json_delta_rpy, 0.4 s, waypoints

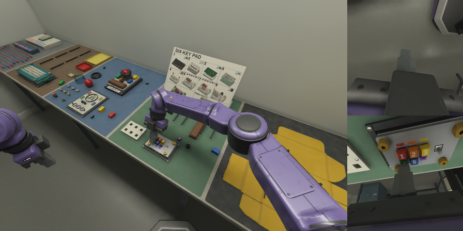R 490 107 56, -36 21 -91, -50 -87 0, 0. L 331 440 151, 0 0 -100, -77 -64 0, 0. Base. Camera 128 2 638, 66 1 -75, 2 -100 0

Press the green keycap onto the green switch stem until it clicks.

{"right": {"position": {"x": 0.1, "y": -0.8, "z": -15.9}, "rotation": {"roll": 0.1, "pitch": 0.0, "yaw": -0.3}}, "left": {"rotation": {"roll": 0.1, "pitch": 0.0, "yaw": -0.5}}, "base": {"forward": 0.9, "left": 0.0, "turn_left": 0.0}}
